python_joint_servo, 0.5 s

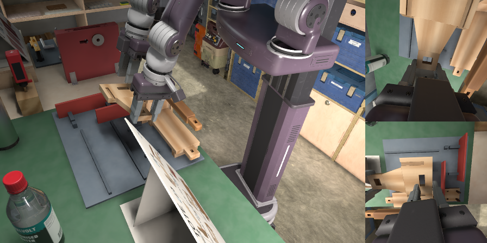R joints -31 46 1 95 -16 21 24, 518 62 227, 32 8 -94, 36 -93 4, 34. L joints 8 23 39 89 22 15 -106, 499 225 192, 27 -6 -96, -94 -22 -25, 46. Torso joints 872. Camera 594 810 656, -26 -73 -63, -95 30 4
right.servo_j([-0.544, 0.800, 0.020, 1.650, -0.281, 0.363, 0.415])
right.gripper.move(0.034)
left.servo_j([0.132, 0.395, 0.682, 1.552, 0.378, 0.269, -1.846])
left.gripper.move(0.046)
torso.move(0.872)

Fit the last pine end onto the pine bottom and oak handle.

right.servo_j([-0.512, 0.861, -0.019, 1.544, -0.141, 0.514, 0.394])
left.servo_j([0.131, 0.394, 0.682, 1.554, 0.379, 0.269, -1.847])
left.gripper.move(0.037)
